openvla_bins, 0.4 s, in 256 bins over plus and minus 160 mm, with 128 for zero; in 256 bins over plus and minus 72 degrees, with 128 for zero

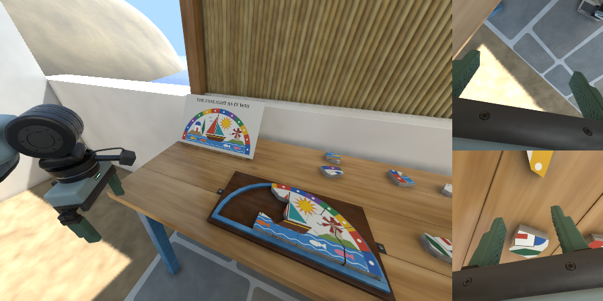R 606 196 350, 0 84 55, 28 53 -80, 56. L -277 142 353, 0 84 55, 16 54 -83, 110. Base. Camera 423, 0 -84 -55

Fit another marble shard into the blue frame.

192 142 129 128 152 144 130 128 128 128 128 128 128 255 128 128 128
